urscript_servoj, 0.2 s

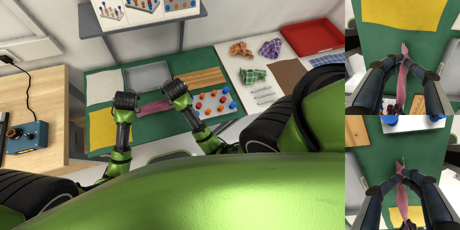R joints -23 -7 125 -14 -82 -160, 438 -100 922, -1 0 -100, -100 0 1, 0, tips 0 -9 146, 12 6 148, -12 5 147. L joints -23 -7 125 -15 -82 -159, 437 98 922, -1 0 -100, 100 1 -1, 0, tips 0 11 147, 12 -5 148, -12 -5 148. Torso joints 651. Base. Head -15 69. Camera 86 -14 1630, 35 -9 -93, -26 -97 0
servoj([-0.3968, -0.1165, 2.1866, -0.2492, -1.4264, -2.7941]) # right
rq_move(255) # right
set_thumb([0.000, -0.009, 0.146]) # right
set_index([0.012, 0.006, 0.148]) # right
set_middle([-0.012, 0.005, 0.147]) # right
servoj([-0.4067, -0.1138, 2.1847, -0.2629, -1.4326, -2.7812]) # left
rq_move(255) # left
set_thumb([0.000, 0.011, 0.147]) # left
set_index([0.012, -0.005, 0.148]) # left
set_middle([-0.012, -0.005, 0.148]) # left
set_torso([0.651])
set_base([0.000, 0.000, 0.0000])
set_head([-0.2602, 1.1993])

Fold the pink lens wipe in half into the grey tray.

servoj([-0.3838, -0.0945, 2.1643, -0.2413, -1.4233, -2.8051]) # right
set_thumb([0.000, 0.009, 0.138]) # right
set_index([0.012, -0.008, 0.141]) # right
set_middle([-0.012, -0.008, 0.141]) # right
servoj([-0.3972, -0.0928, 2.1618, -0.2571, -1.4285, -2.7890]) # left
rq_move(254) # left
set_thumb([0.000, -0.008, 0.137]) # left
set_index([0.012, 0.010, 0.140]) # left
set_middle([-0.012, 0.012, 0.140]) # left
